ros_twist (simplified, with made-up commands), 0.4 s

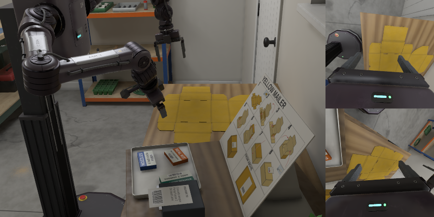R 434 -145 159, 5 59 -81, -56 68 46, 110. L 449 298 190, 14 -5 -99, 99 0 14, 110. Base. Camera 640 -1331 728, -14 89 -44, 99 12 -5

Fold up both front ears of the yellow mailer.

right_twist: {linear: {x: -0.015, y: 0.146, z: 0.030}, angular: {x: -0.20, y: -0.33, z: 0.75}}
right_gripper: {position: 0.110}
left_twist: {linear: {x: 0.000, y: 0.001, z: 0.000}, angular: {x: 0.00, y: 0.00, z: 0.00}}
left_gripper: {position: 0.110}
cmd_vel: {linear: {x: 0.000, y: 0.000}, angular: {z: 0.000}}
